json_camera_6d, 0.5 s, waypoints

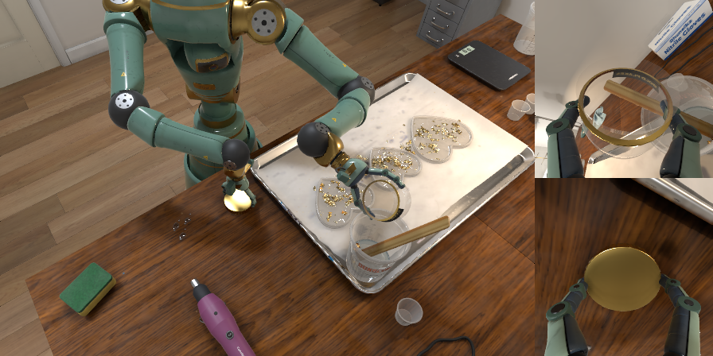R -70 52 961, 0 60 80, 89 36 -27, 66, tips 0 -40 97, 0 37 97. L 215 39 699, 73 66 -20, -50 71 49, 71, tips 0 43 97, 0 -39 97. Camera 818, -1 -59 -80
{"right": {"position": [-0.070, 0.052, 0.961], "rotation": [0.451, -0.717, 0.532, 0.892, 0.361, -0.271], "gripper": 0.066, "thumb": [0.000, -0.040, 0.097], "index": [0.000, 0.037, 0.097]}, "left": {"position": [0.215, 0.039, 0.699], "rotation": [-0.468, 0.254, -0.847, -0.504, 0.710, 0.491], "gripper": 0.071, "thumb": [0.000, 0.043, 0.097], "index": [0.000, -0.039, 0.097]}}

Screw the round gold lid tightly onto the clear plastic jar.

{"right": {"position": [-0.070, 0.052, 0.961], "rotation": [0.451, -0.717, 0.532, 0.893, 0.360, -0.272], "gripper": 0.051, "thumb": [0.000, 0.008, 0.081], "index": [0.000, -0.021, 0.064]}, "left": {"position": [0.211, 0.037, 0.697], "rotation": [-0.265, -0.082, -0.961, -0.717, 0.683, 0.139], "gripper": 0.056, "thumb": [0.000, -0.006, 0.084], "index": [0.000, 0.022, 0.066]}}
